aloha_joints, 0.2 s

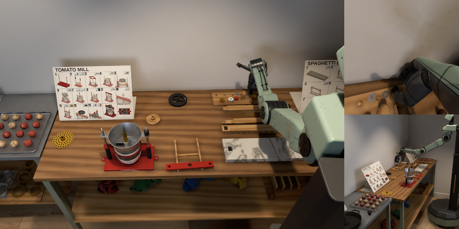R joints -4 52 43 -20 -64 46, 888 16 880, 6 10 -99, 81 -58 -1, 37, tips 20 28 148, 30 84 150, 8 84 149, -14 49 80. Torso joints 623. Base. Camera -423 375 1948, 70 7 -72, 8 -100 -2
[-0.073, 0.902, 0.753, -0.354, -1.110, 0.802, 0.32, 0.020, 0.028, 0.148, 0.030, 0.084, 0.150, 0.008, 0.084, 0.149, -0.014, 0.049, 0.080, 0.623, 0.000, 0.000, 0.000]

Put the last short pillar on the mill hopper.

[-0.067, 0.928, 0.674, -0.368, -1.055, 0.836, 0.32, 0.020, 0.029, 0.149, 0.030, 0.084, 0.149, 0.008, 0.085, 0.150, -0.013, 0.049, 0.080, 0.623, 0.000, 0.000, 0.000]
